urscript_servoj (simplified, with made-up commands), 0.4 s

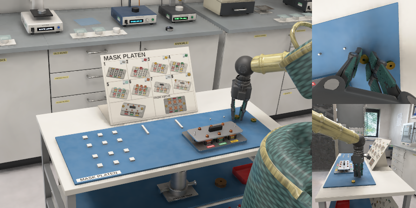R joints 124 50 45 98 -71 -70 -109, 769 -366 38, 1 0 -100, -57 -82 -1, 21. Torso joints 573. Camera -551 823 963, 77 -45 -46, -48 -88 6
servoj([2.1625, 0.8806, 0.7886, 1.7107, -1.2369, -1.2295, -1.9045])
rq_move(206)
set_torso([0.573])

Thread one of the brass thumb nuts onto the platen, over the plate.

servoj([2.2377, 0.8954, 0.8122, 1.8320, -1.2310, -1.2759, -1.8844])
rq_move(230)
set_torso([0.572])
